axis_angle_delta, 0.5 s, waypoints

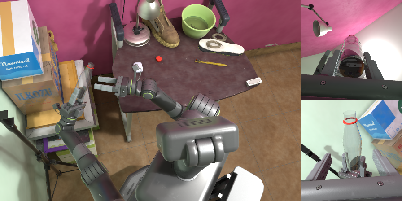R 505 -196 982, 91 42 1, 33 -70 -64, 80. L 563 -138 948, -3 -69 73, 10 72 69, 44. Camera 122 235 1980, 14 -43 -89, -86 -50 10

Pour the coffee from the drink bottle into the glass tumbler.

right position: 1.0 0.5 -0.1; gripper: 7.7
left position: 0.0 0.0 0.0; rotation: 0.22 -0.22 0.95 0.2; gripper: 4.0
